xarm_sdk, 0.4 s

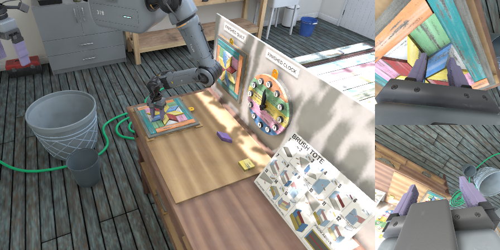R 529 -77 635, 0 0 -100, 0 -100 0, 94. L -43 86 59, 0 1 -100, 5 -100 -1, 46. Base. Camera 1057 757 1034, -71 -31 -63, -41 91 1
right.set_servo_cartesian([528.7, -76.9, 634.8, -180.0, 0.0, 0.0])
right.set_gripper_position(850)
left.set_servo_cartesian([-43.5, 86.3, 58.7, -179.7, 0.1, 3.0])
left.set_gripper_position(417)
base.move(0.0, 0.0, 0.0)

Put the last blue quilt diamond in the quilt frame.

right.set_servo_cartesian([528.9, -76.7, 634.7, -179.9, 0.0, 0.0])
left.set_servo_cartesian([-42.2, 88.5, 111.5, -180.0, 0.0, 3.0])
left.set_gripper_position(785)
base.move(-0.1, 0.0, 0.0)
